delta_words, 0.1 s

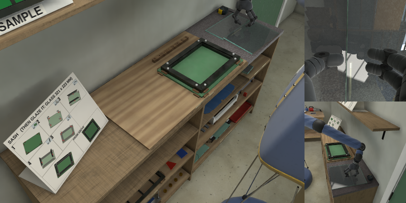R 619 1098 1750, 18 97 -17, 67 -25 -70, 40, tips 0 -32 158, 15 30 160, -15 31 160. Base. Camera 1124, 0 73 69, 100 0 0

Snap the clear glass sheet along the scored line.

R down 9 tipaway 0 close 1t500500500i500500500m500500499 B500500500
